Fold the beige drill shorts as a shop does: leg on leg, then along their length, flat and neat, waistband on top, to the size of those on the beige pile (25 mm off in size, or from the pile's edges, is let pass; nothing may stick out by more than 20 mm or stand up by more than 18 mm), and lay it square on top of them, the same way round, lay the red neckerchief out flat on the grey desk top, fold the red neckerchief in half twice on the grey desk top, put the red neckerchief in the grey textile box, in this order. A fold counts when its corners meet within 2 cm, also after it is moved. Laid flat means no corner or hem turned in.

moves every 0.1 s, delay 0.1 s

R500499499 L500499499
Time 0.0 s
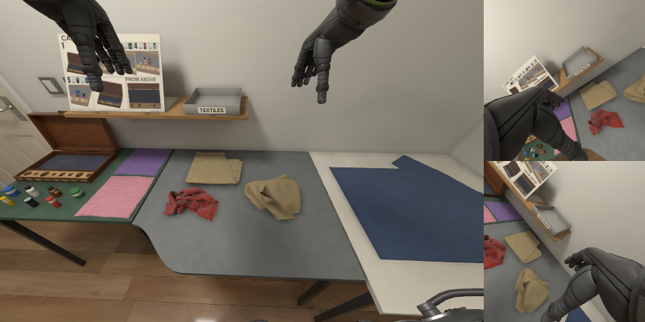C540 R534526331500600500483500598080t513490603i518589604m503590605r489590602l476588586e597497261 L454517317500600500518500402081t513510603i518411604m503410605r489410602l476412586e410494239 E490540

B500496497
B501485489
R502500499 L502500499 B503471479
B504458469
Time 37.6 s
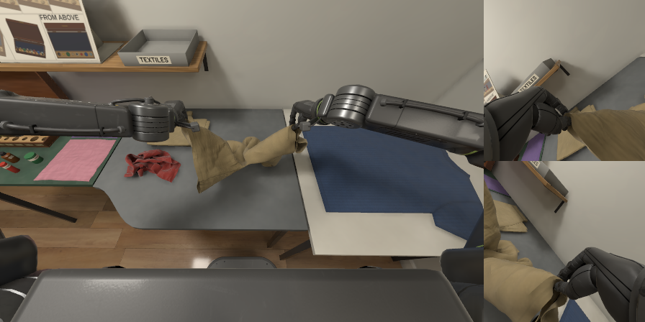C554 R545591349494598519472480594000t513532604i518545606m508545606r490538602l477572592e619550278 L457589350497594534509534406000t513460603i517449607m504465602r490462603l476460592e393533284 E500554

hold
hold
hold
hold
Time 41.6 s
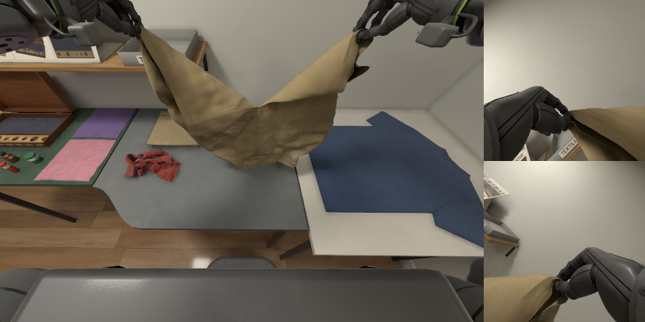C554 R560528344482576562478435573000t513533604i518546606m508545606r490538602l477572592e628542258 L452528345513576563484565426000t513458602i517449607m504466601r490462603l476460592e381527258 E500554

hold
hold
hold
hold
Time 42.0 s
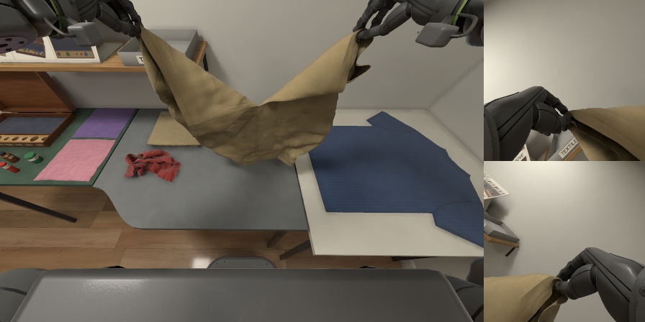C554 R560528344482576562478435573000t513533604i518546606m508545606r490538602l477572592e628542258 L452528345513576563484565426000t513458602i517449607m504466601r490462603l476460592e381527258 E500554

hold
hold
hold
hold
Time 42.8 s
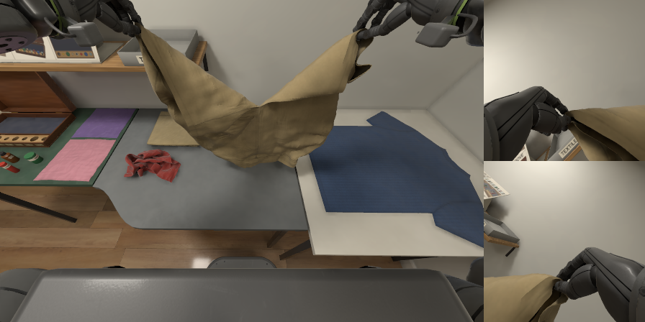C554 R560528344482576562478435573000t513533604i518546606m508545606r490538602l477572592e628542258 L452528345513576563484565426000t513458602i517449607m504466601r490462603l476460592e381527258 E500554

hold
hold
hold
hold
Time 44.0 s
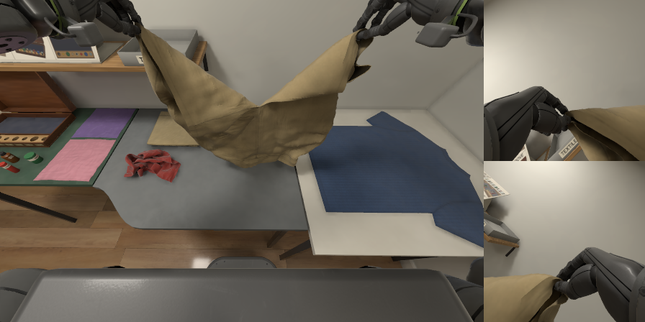C554 R560528344482576562478435573000t513533604i518546606m508545606r490538602l477572592e628542258 L452528345513576563484565426000t513458602i517449607m504466601r490462603l476460592e381527258 E500554

hold
hold
hold
hold
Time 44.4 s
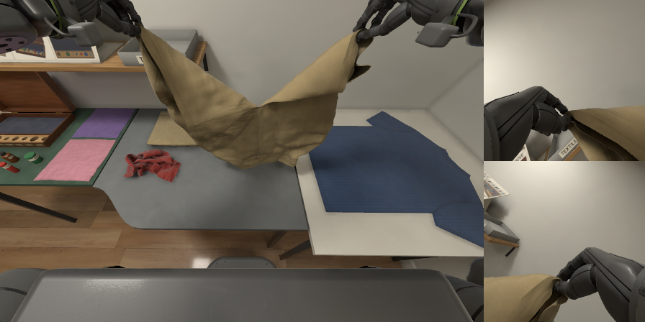C554 R560528344482576562478435573000t513533604i518546606m508545606r490538602l477572592e628542258 L452528345513576563484565426000t513458602i517449607m504466601r490462603l476460592e381527258 E500554

hold
hold
hold
hold
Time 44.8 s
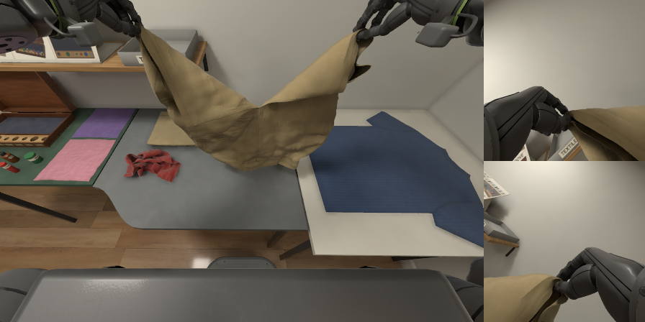C554 R560528344482576562478435573000t513533604i518546606m508545606r490538602l477572592e628542258 L452528345513576563484565426000t513458602i517449607m504466601r490462603l476460592e381527258 E500554

hold
hold
hold
hold
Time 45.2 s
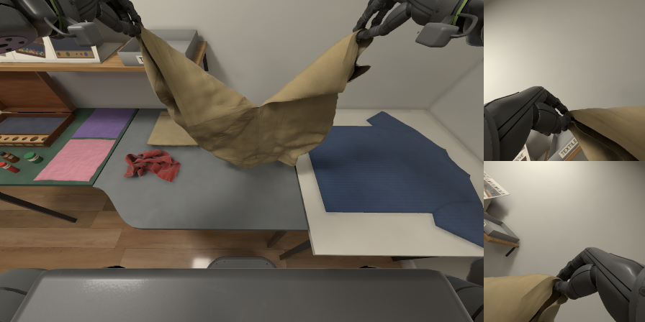C554 R560528344482576562478435573000t513533604i518546606m508545606r490538602l477572592e628542258 L452528345513576563484565426000t513458602i517449607m504466601r490462603l476460592e381527258 E500554

hold
hold
hold
hold
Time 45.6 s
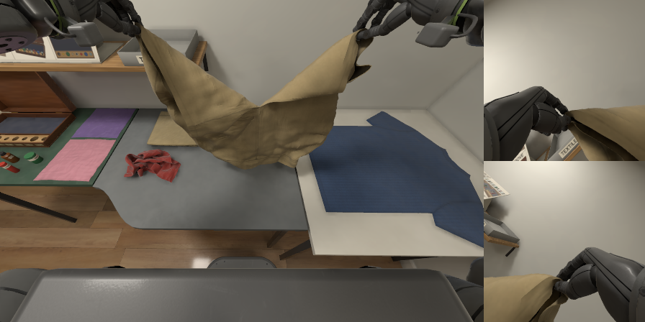C554 R560528344482576562478435573000t513533604i518546606m508545606r490538602l477572592e628542258 L452528345513576563484565426000t513458602i517449607m504466601r490462603l476460592e381527258 E500554

hold
hold
hold
hold
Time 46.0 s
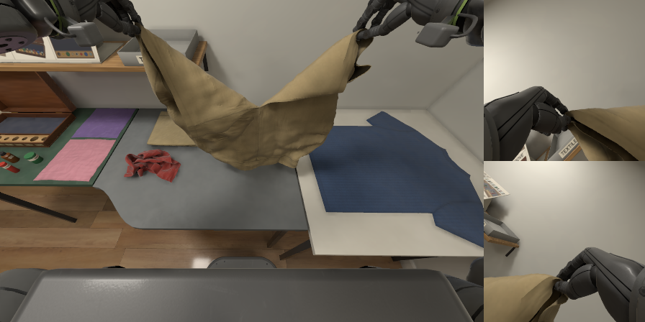C554 R560528344482576562478435573000t513533604i518546606m508545606r490538602l477572592e628542258 L452528345513576563484565426000t513458602i517449607m504466601r490462603l476460592e381527258 E500554

hold
hold
hold
hold
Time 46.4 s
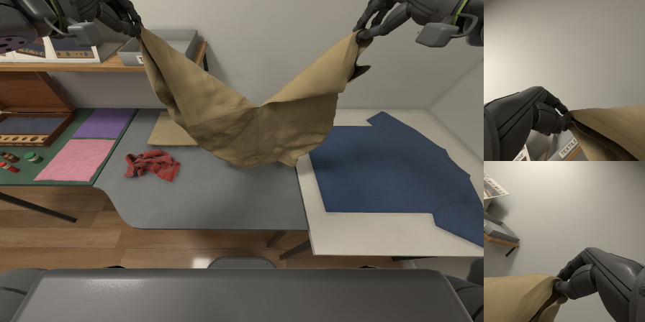C554 R560528344482576562478435573000t513533604i518546606m508545606r490538602l477572592e628542258 L452528345513576563484565426000t513458602i517449607m504466601r490462603l476460592e381527258 E500554

hold
hold
hold
hold
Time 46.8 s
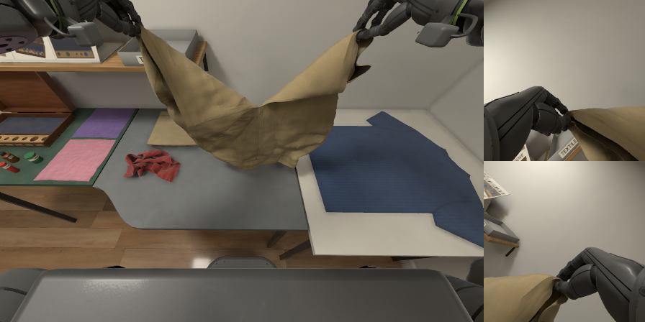C554 R560528344482576562478435573000t513533604i518546606m508545606r490538602l477572592e628542258 L452528345513576563484565426000t513458602i517449607m504466601r490462603l476460592e381527258 E500554

hold
hold
R497491492498500499500 L497491493498500500500
R494483486496500499500e496488505 L494483487496500500500
R492477480495500499500e495484505 L492477480494500500500
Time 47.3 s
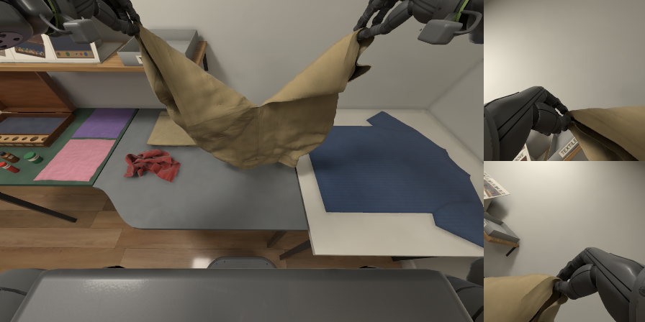C554 R559527342482577561478436574000t513533604i518546606m508545606r490538602l477572592e628542258 L452527344513577562484564425000t513458602i517449607m504466601r490462603l476460592e380527258 E500554

R491477476494500498500 L491477476493500501500
R491482473493500498500 L491482472493500502500t504474483
R491489471492499497500 L492488470493500502500
R491494469492498497500 L492494468492502502500
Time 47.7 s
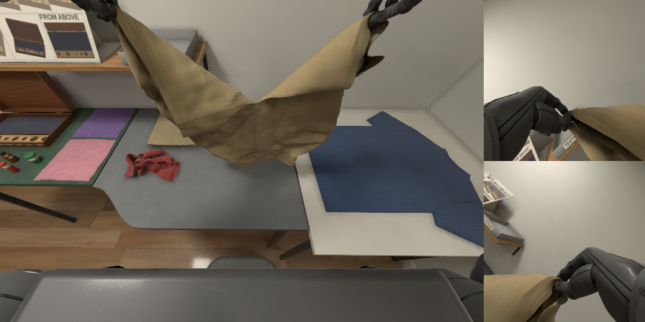C554 R556520333484583554477444579000t513533604i518546606m508545606r490538602l477572592e626535260 L448520334512583555483556419000t513458602i517449607m504466601r490462603l476460592e380526254 E500554

R492497467493496497500 L492497467492503502500
R492498465493495498500 L492499466492505502500
R494499465493495498500 L493499466493505502500
R495498467494494498500 L495499467494506502500
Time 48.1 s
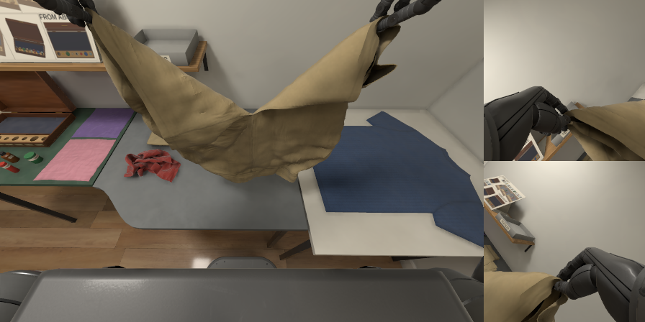C554 R554520323484587547472451582000t513533604i518545606m508545606r490538602l477572592e626534259 L446520324512587548479549416000t513457602i517448607m504466601r490462603l476460592e378528250 E500554

R496498471494494498500 L496499471494505501500
R498499480 L498499480496504501500
L499499490
hold
